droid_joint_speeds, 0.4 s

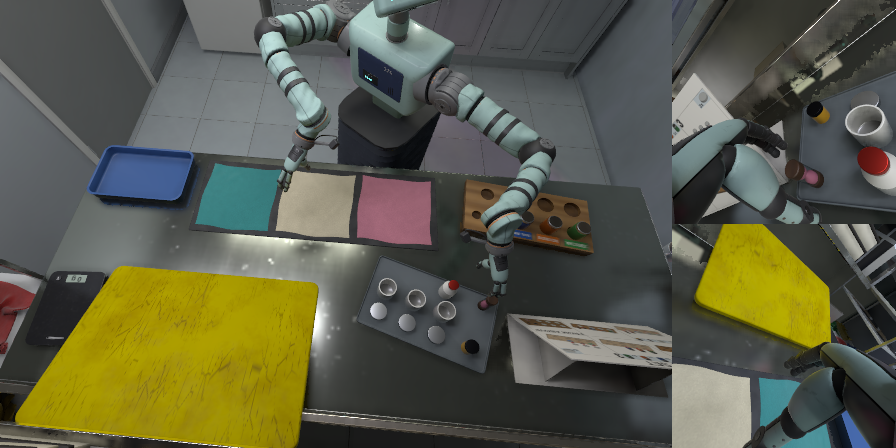R joints 117 28 -91 83 -130 86 -120, 557 63 194, 0 0 -100, 100 0 0, 81, tips 13 -10 103, 18 89 104, 3 90 105. L joints -6 87 22 92 84 -94 87, 413 654 145, -1 0 -100, -51 -86 0, 69, tips 12 2 105, 18 -80 105, 3 -80 105. Torso joints 228. Base. Camera 906 530 1055, -33 -29 -90, -68 73 1

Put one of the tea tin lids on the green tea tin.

[0.01, 0.00, -0.01, 0.01, 0.01, -0.01, 0.01, 0.00, 0.000, 0.000, 0.000, 0.000, 0.000, 0.000, 0.000, 0.000, 0.000, 1.70, -0.30, -1.31, -0.76, -0.29, -0.26, 0.05, 0.15, 0.000, 0.000, 0.000, 0.000, 0.000, 0.000, 0.000, 0.000, 0.000, 0.001, 0.000, 0.000, 0.000]
